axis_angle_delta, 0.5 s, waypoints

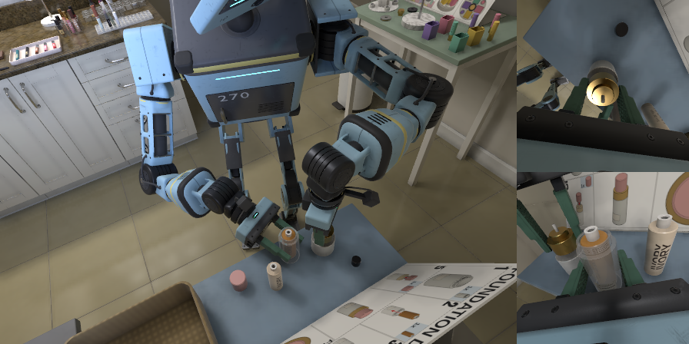R 579 43 45, 63 72 -29, 75 -66 1, 46. L 565 118 73, 1 0 -100, 86 -52 1, 45. Base. Camera 943 1 708, -68 -1 -74, 10 99 -11

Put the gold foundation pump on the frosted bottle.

right position: 0.0 0.0 0.0; rotation: -0.73 0.40 -0.56 0.2; gripper: 3.6
left position: -0.4 -2.5 7.5; rotation: 0.01 0.00 -1.00 13.1; gripper: 3.5
base: 0.0 0.0 0.0
